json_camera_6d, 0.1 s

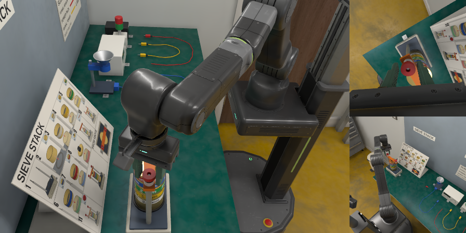R -56 128 647, -6 73 68, -93 -29 22, 39. Base. Camera 1602, 6 -73 -68
{"arm": {"position": [-0.056, 0.128, 0.647], "rotation": [-0.358, 0.622, -0.696, -0.932, -0.286, 0.224], "gripper": 0.039}, "base": [0.000, 0.000, 0.000]}

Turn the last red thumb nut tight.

{"arm": {"position": [-0.056, 0.127, 0.648], "rotation": [-0.241, 0.649, -0.722, -0.968, -0.213, 0.133], "gripper": 0.044}, "base": [0.000, 0.000, 0.000]}
